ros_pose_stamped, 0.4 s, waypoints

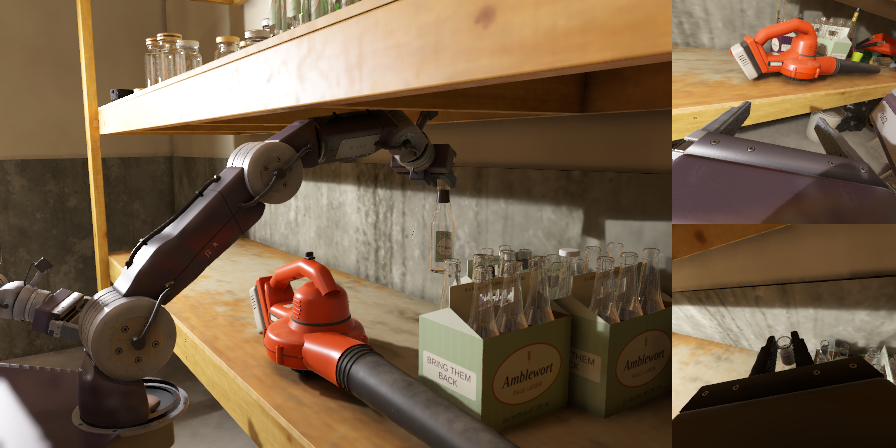R 626 -564 1129, 88 -27 -39, -29 -96 0, 25. L 368 44 855, 28 -91 -31, -96 -27 -8, 110. Camera -557 -625 1206, 96 24 -14, 24 -97 -1
right_pose: {position: {x: 0.6257, y: -0.5644, z: 1.1294}, orientation: {x: 0.823, y: -0.125, z: 0.548, w: 0.081}}
right_gripper: {position: 0.0255}
left_pose: {position: {x: 0.3677, y: 0.0438, z: 0.8555}, orientation: {x: 0.631, y: -0.505, z: 0.488, w: 0.329}}
left_gripper: {position: 0.1100}

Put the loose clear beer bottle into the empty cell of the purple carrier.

right_pose: {position: {x: 0.6220, y: -0.6170, z: 1.1209}, orientation: {x: 0.804, y: -0.206, z: 0.541, w: 0.137}}
right_gripper: {position: 0.0001}
left_pose: {position: {x: 0.3678, y: 0.0435, z: 0.8554}, orientation: {x: 0.631, y: -0.505, z: 0.489, w: 0.329}}
